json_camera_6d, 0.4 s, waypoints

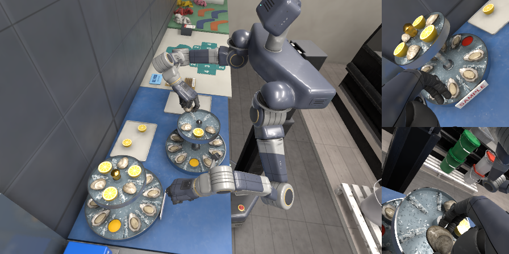R -11 -93 960, -3 70 72, 91 32 -27, 37, tips 14 20 124, 24 71 125, 7 72 125, -10 43 55, -22 42 51. L -31 255 751, -6 68 73, 97 22 -12, 43, tips 15 -18 124, 24 -76 125, 6 -76 126, -10 -40 66, -21 -39 59. Base. Camera 910, 6 -68 -73
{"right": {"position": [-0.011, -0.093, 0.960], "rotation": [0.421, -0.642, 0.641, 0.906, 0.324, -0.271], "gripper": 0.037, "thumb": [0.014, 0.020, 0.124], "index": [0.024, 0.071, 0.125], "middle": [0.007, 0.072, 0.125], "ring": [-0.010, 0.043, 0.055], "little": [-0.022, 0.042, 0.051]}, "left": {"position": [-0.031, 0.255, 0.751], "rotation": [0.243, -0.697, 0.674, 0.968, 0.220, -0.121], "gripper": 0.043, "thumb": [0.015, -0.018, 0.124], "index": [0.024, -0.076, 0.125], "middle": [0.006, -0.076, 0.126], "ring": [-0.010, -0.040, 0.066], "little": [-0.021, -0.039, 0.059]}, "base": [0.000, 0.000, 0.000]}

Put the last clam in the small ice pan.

{"right": {"position": [0.048, -0.099, 0.986], "rotation": [0.141, -0.718, 0.682, 0.989, 0.134, -0.064], "gripper": 0.022, "thumb": [0.016, 0.031, 0.122], "index": [0.023, 0.067, 0.124], "middle": [0.007, 0.067, 0.124], "ring": [-0.010, 0.044, 0.055], "little": [-0.021, 0.041, 0.051]}, "left": {"position": [-0.031, 0.255, 0.751], "rotation": [0.243, -0.697, 0.675, 0.968, 0.220, -0.121], "gripper": 0.043, "thumb": [0.015, -0.019, 0.124], "index": [0.023, -0.076, 0.125], "middle": [0.006, -0.076, 0.126], "ring": [-0.010, -0.040, 0.066], "little": [-0.021, -0.039, 0.059]}, "base": [0.000, 0.000, 0.000]}
